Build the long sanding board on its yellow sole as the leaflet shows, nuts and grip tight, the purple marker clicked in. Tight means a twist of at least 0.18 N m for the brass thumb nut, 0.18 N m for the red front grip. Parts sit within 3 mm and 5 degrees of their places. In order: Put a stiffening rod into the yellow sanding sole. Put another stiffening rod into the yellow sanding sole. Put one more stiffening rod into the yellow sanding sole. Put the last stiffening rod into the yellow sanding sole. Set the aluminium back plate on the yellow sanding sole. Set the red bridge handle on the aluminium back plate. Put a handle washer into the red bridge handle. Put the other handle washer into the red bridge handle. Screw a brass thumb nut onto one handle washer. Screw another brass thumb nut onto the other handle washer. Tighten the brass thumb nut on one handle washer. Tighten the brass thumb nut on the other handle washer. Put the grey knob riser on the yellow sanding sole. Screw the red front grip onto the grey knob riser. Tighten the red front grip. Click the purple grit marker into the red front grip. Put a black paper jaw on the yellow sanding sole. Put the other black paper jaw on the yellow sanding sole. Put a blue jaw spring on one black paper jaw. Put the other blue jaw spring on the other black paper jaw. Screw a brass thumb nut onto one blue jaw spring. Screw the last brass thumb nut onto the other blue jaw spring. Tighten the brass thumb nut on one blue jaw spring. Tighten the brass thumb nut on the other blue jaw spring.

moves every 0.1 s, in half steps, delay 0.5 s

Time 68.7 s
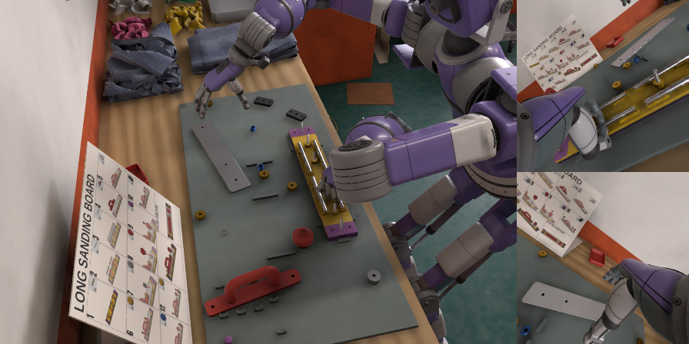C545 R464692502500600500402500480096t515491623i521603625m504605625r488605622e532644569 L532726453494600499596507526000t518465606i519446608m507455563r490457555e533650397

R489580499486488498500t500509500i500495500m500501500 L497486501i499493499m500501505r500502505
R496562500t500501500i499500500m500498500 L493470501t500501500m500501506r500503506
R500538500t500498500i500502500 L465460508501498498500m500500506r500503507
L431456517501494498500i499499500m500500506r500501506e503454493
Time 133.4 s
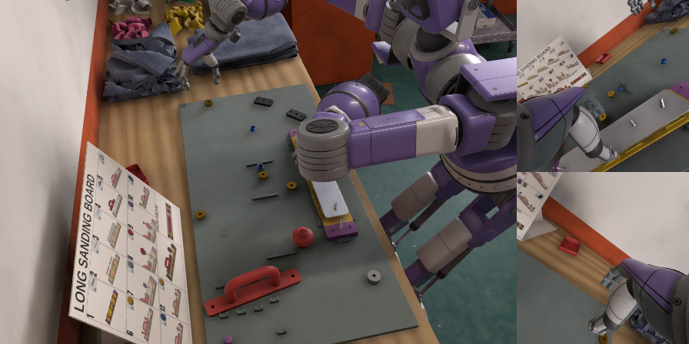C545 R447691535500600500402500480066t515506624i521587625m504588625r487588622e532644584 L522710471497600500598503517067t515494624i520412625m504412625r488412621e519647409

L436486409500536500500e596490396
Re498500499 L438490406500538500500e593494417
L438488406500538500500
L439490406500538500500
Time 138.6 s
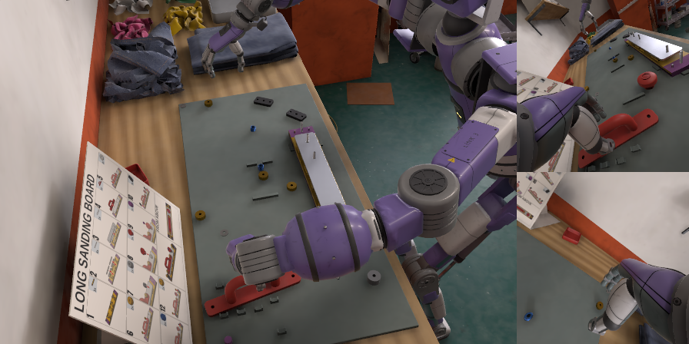C545 R464691548500600500402500480066t515506624i521587625m504588625r487588622e549643598 L483713390500600500537500407041t515481625i521426625m504424625r488423621e559654382

Lt500495499i500504500m500505500r500505500
Lt500495499i500504500m500505500r500505500
Lt500495500i500504500m500505500r500505500
Lt500501500i500504500m500505500r500505500
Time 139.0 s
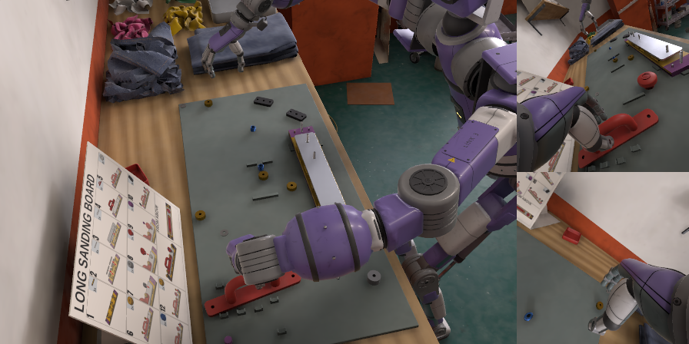C545 R464691548500600500402500480066t515506624i521587625m504588625r487588622e549643598 L483713389500600500537500407031t515476625i521430625m504430625r488429621e559654382

Li500505500m500500499r499500500
Lt500494498i500502499m500501499r500501500
Lt501481495i500506498m500503499r500502499
Lt503471490i500511496m500508498r501504499
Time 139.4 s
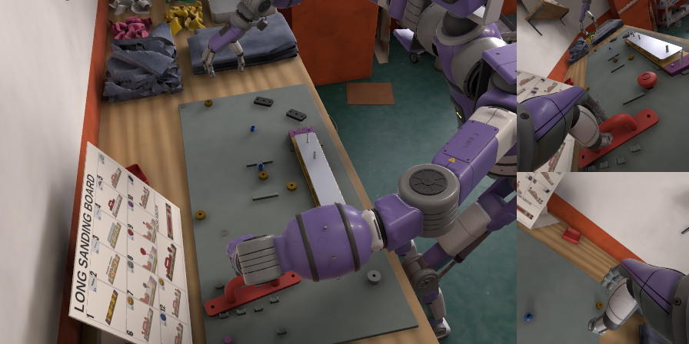C545 R464691548500600500402500480066t515506624i521587625m504588625r487588622e549643598 L483713389500600500537500407020t515471624i521435625m504435625r488435622e559654382

Lt503472489i499514495m500509497r501505498
Li499515494m500510496
Li499516494
L500500500
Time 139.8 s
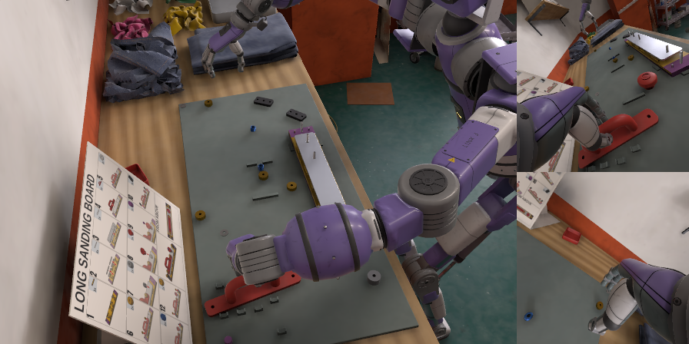C545 R464691548500600500402500480066t515506624i521587625m504588625r487588622e549643598 L483713390500600500537500407019t515471624i521437625m504437625r487437622e559654382

Lr500503499
hold
L500498500
L500490500
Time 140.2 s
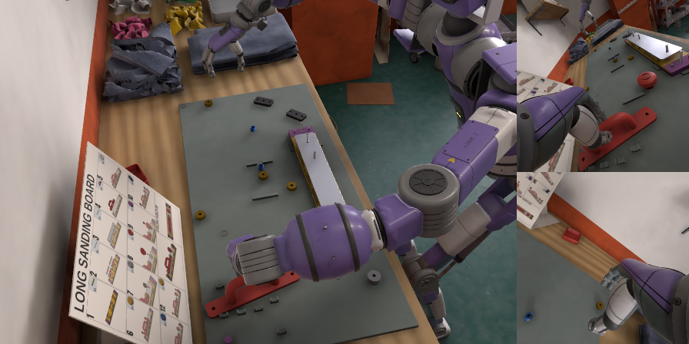C545 R464691548500600500402500480066t515506624i521587625m504588625r487588622e549643598 L483713390500600500537500407016t516468624i520437625m503437625r488438621e559654382

L500478500
L500464500
L500460500t501474490m501510496
L500472500
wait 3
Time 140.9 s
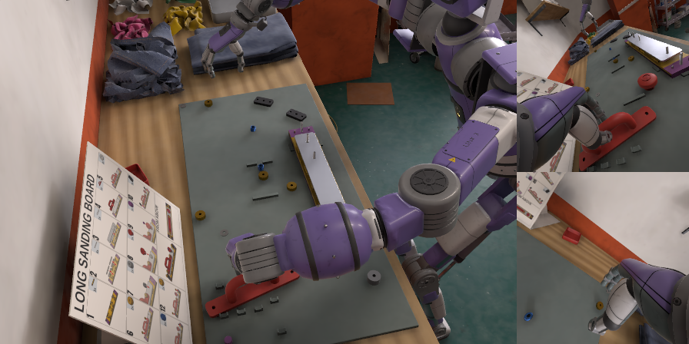C545 R464691548500600501402500480066t515506624i521587625m504588625r487588622e549643598 L483711390500600500537500407016t516468624i520437625m503437625r488438621e559653382

L507486510500494500500
L513472524500488500500e534476469
L524466539500480500500
L532470554500474500500t499474490
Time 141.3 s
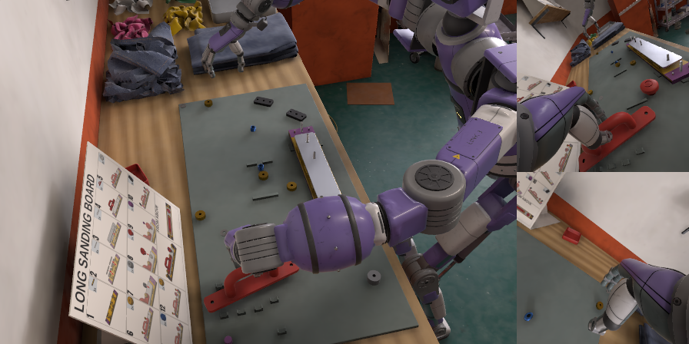C545 R464691548500600500402500480066t515506624i521587625m504588625r487588622e549643598 L483705389500600500537500407016t517468624i520437625m504438625r488438621e559651381

L540476562500468500500
L541478569502466501500
L542482572503464499500
L542484572501464498500e536470484
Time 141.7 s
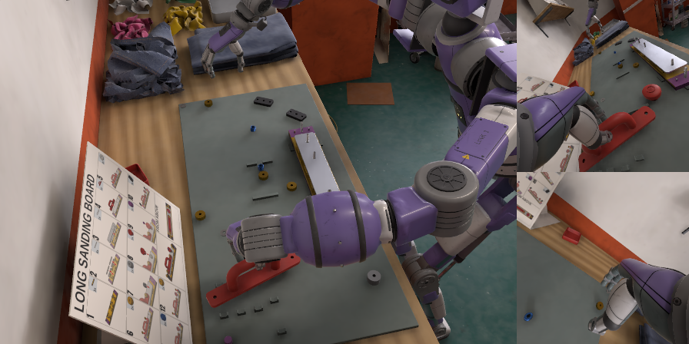C545 R464691548500600500402500480066t515506624i521587625m504588625r487588622e549643598 L485702393500600500543500410016t517468624i520437625m504438625r488438621e563648378

L542486572501464498500
L543488570503466499500
L543492570503466499500
L543492570503464499500
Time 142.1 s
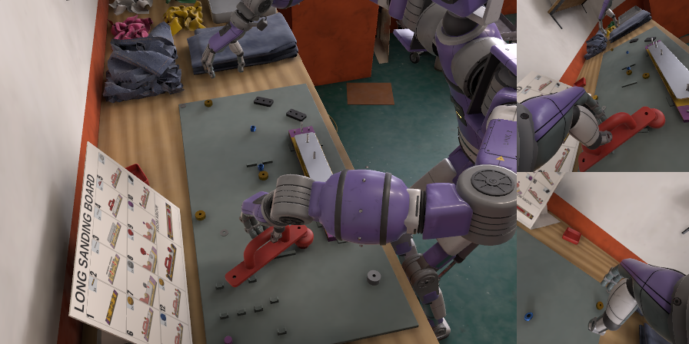C545 R464691548500600500402500480066t515506624i521587625m504588625r487588622e549643598 L493697406500600500562500422016t516468624i520437625m504438625r488438621e576643370

L542492572501464498500
L541492574501464498500
L538496570501464498500e468478518
L540496571501462498500e454476528
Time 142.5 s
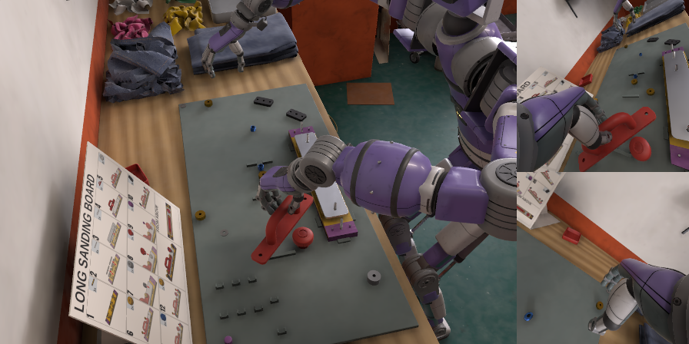C545 R464691548500600500402500480066t515506624i521587625m504588625r487588622e549643598 L502695421501600500580499441016t516468624i520437625m504438625r488438621e582638367

L542498572501462498500e444478536
L542498572501464498500e435478547
L539502568501464498500
L538502566500466500500
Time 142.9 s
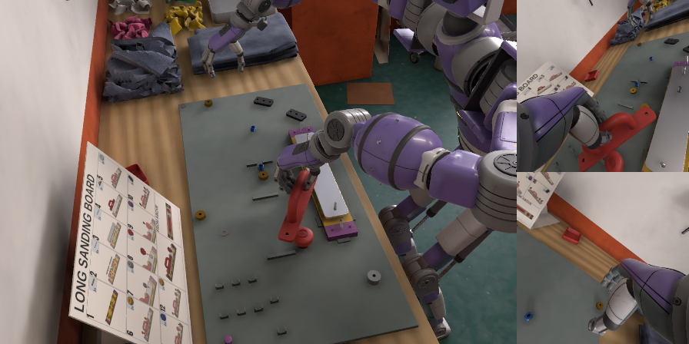C545 R464691548500600501402500480066t515506624i521587625m504588625r487588622e549643598 L510693436501600500593499463016t516468624i520437625m504438625r488438621e581635368

L534508555498472499500
L528512546501478498500t499474490m501510495r500502500
L516518527501486498500
L506520511
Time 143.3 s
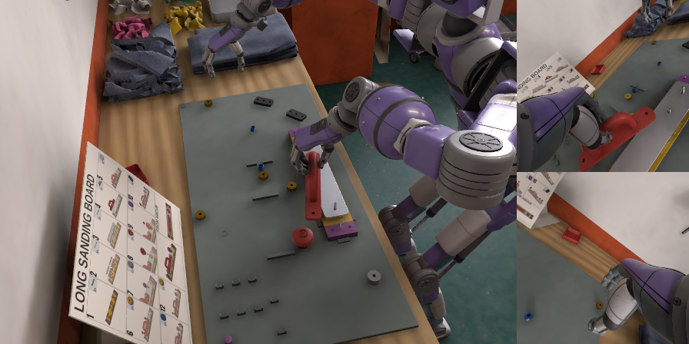C545 R464691548500600501402500480066t515506624i521587625m504588625r487588622e549643598 L519693451502600501599498489016t516468624i520437625m504438625r488438621e569630375

L501516503
hold
L500500500500498500500
hold
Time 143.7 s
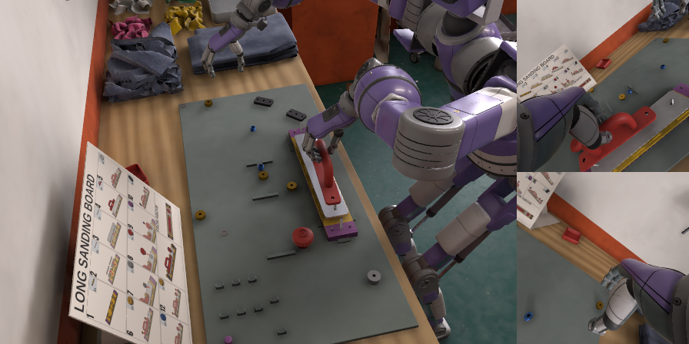C545 R464691549500600501402500480066t515506624i521587625m504588625r487588622e549643598 L525695462502600501600498508016t516469624i520437625m504438625r487438621e555628388

hold
hold
hold
L503500499499498502500
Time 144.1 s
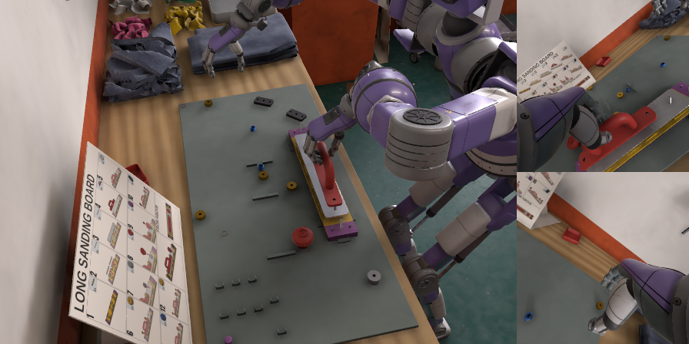C545 R464691548500600501402500480066t515506624i521587625m504588625r487588622e549643598 L526698463502600501600498509016t515469624i520437625m504438625r487438622e553630391

L504502500498496505500
L504506500
L502510501
L500508500
L500506500e498498504
hold
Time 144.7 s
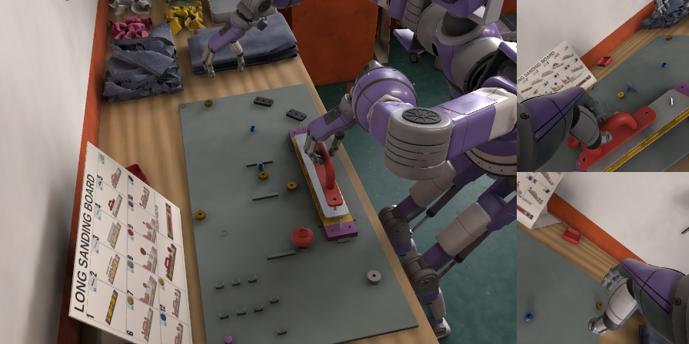C545 R464691548500600501402500480066t515506624i521587625m504588625r487588622e549643598 L526698462501600501599499511016t515469624i520437625m504438625r487438622e552630391

hold
hold
Re501510503 L502512501
L502522501
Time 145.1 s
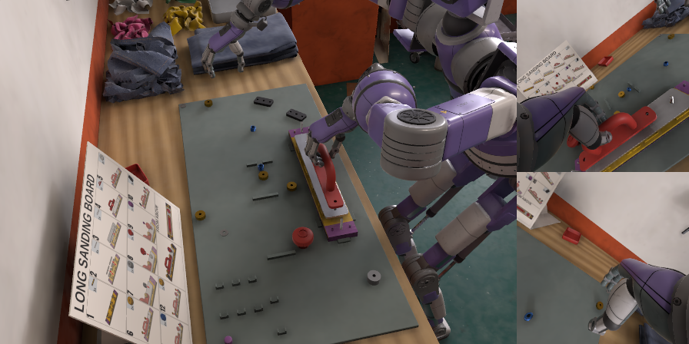C545 R464691548500600501402500480066t515506624i521587625m504588625r487588622e549643598 L526699463500600500599500512016t515469624i520437625m504438625r487438622e551631392

L500524500
L498514499
L500512500
hold
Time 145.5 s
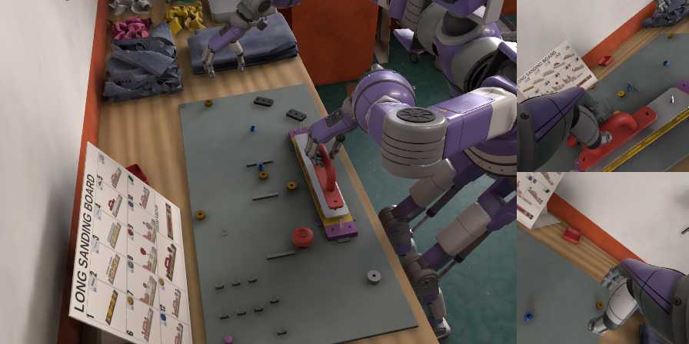C545 R464691548500600500402500480066t515506624i521587625m504588625r487588622e549643598 L526700463500600500599500512016t515469624i520437625m504438625r487438622e551631392

hold
hold
Ri500501500m500499500
Rt500496501i499506501m500489498r500493499
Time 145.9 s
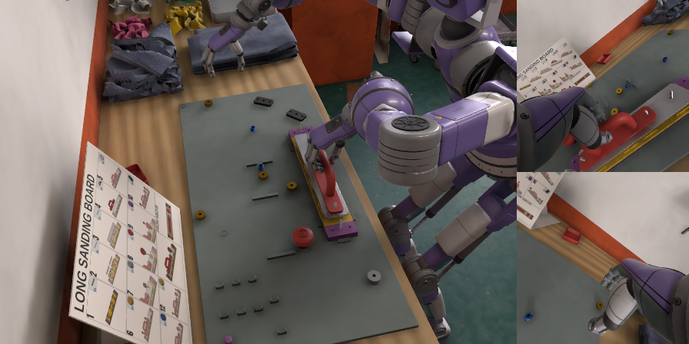C545 R464691548500600500402500480066t515506624i521587625m504588625r487588622e549644598 L526704463500600500599500512016t515469624i520437625m504438625r487438622e550635393

Rt500489500i497512500m501467481r501472490
Rt500484499i495515499m502460462r502455466
Rt500486498i495512498m502469457r502461450
Rr502480459
Ri499502499
Rm500499494r501499493
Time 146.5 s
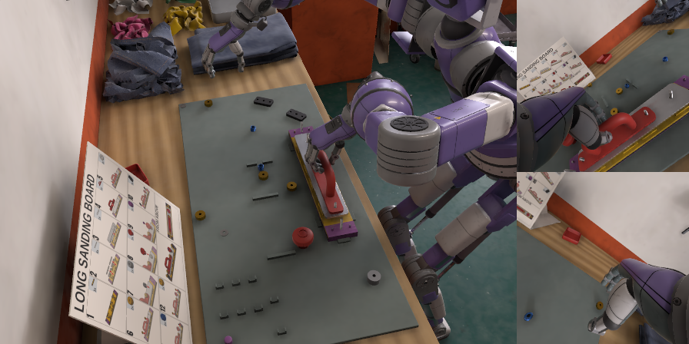C545 R464691548500600500402500480067t515504625i520591626m504581624r487584621e549644598 L526705463500600500599500512016t515469624i520437625m504438625r487438622e550635393

Rm500500495r500501496
Lt499474490i500515495m501511495r500503499
Rr500501498
R496502500500496500500t500510502i500489502 Lt499484495i500509497m500507497r500502500
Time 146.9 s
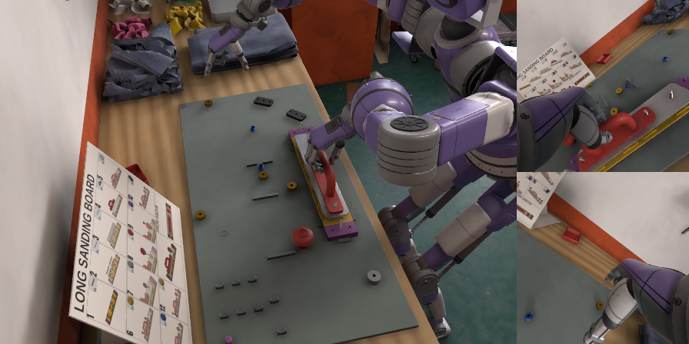C545 R464691548500600500402500480071t515489623i515605624m506544580r490540572e549644598 L526705463500600500599500512016t515469624i520437625m504438625r487438622e550635393

R482504501500490500500t500515502i500484501 Lt500497500i500501500m499501500r501500500
R468510498498476499500t501515499i500483496 Lt500501500i500499500m499499500r500499500
R457522498497454501500t500512494i500487489 Lt500501500i500498500m500498500r500498500
R450536499497438503500t500510488i501488483 Lt500501500i500498500m500498500r500497500
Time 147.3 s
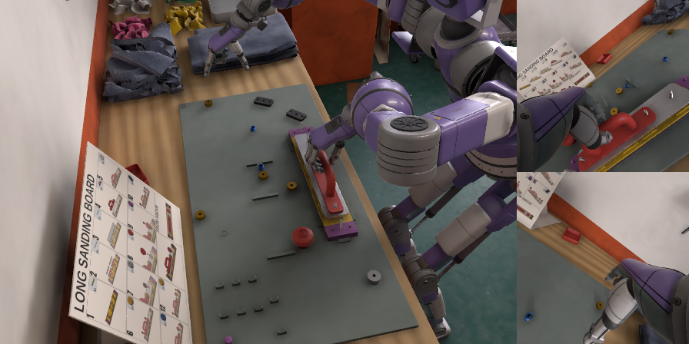C545 R464691548500600500402500480071t515488623i515606624m506543574r490540567e549644598 L526705463500600500599500512016t516469624i520437625m504438625r487439621e550635393

R449552501496430505500t501511484i501490487 Lt500502500i500498500m500497500r500497500
R453566501497430507500t501510487i501490493 L500494500t499508500i500492500m500493500r500491500
R463582499497440507500t501512493i501491499 L500480500t499512500i500487500m500488500r500489500
R474586499498454505500t499502500i500498500 L497464497i500489500r500489500
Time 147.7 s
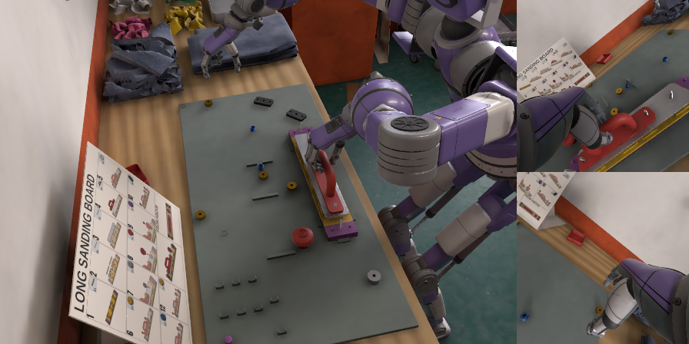C545 R459693548500600500405500468047t515503624i515587623m506543574r490540566e546645596 L526704463500600500599500512019t516471625i521436625m504437625r488438622e550635393

R487576500500474504500t500505498i501494498m500500498r500500498 L489452486i500495500r500493500e524464482
R495554502501490503500t500501499i500498500m500500501r499500500 L472450470500498500500
R499526502t501503499m500500501r500500501 L452460447500496500500
Rt501502500r500500501 L435476426500494500500
